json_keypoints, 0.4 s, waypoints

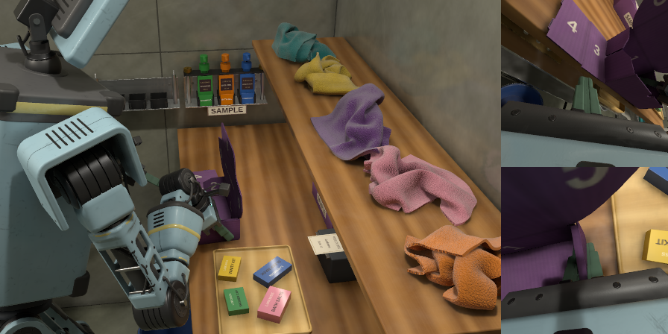R 420 -145 22, 54 -22 -81, -41 -91 -2, 9. L 405 165 20, 63 -61 -48, -33 -77 55, 0. Base. Camera -268 -1134 937, 52 68 -51, 80 -61 1
{"right": {"points": [355.5, -117.7, 119.7, 426.0, -131.3, 22.5, 414.0, -157.7, 21.8]}, "left": {"points": [329.2, 238.6, 77.1, 401.7, 157.7, 25.1, 408.3, 173.1, 14.2]}, "base": [0.0, 0.0, 0.000]}

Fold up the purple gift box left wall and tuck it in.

{"right": {"points": [348.2, -133.7, 111.7, 423.2, -139.9, 17.7, 415.0, -158.0, 14.5]}, "left": {"points": [338.9, 231.0, 77.6, 410.9, 149.5, 25.7, 418.2, 166.8, 13.5]}, "base": [-0.1, -0.1, 0.000]}
